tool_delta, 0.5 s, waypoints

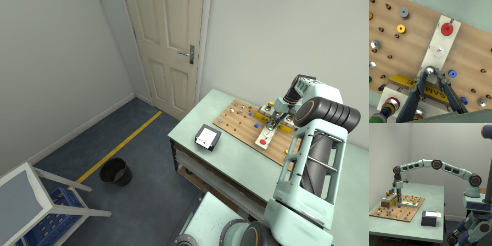R 548 611 470, -1 99 -12, -100 0 8, 30. Base. Camera 672, 0 78 62, 100 0 0

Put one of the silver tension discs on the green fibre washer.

R500500502499500500515
